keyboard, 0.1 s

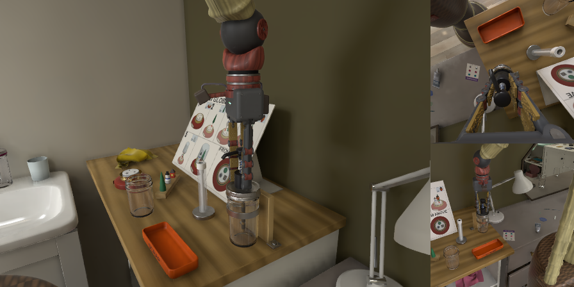R 50 226 535, -1 100 0, -20 0 98, 33. Camera 382, -1 28 96, 100 3 0

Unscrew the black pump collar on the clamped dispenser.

> q11 x33
